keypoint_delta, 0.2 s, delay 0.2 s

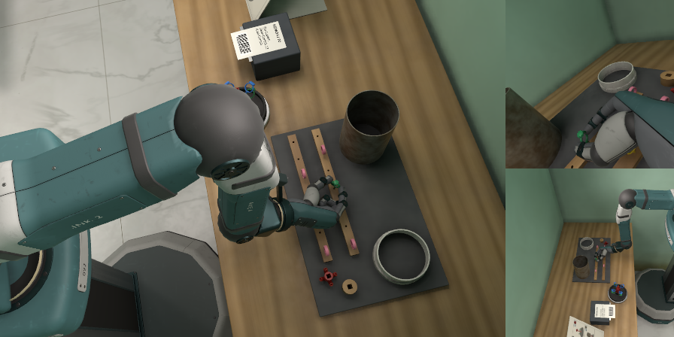R 97 896 299, 44 45 78, 76 27 -59, 8, tips 16 30 124, 16 62 125, 7 45 65. Base. Camera 945, -8 93 36, 100 8 0

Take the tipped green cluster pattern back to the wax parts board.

R499503500507501496495497505t500506499i501494498m500500500 B500500500
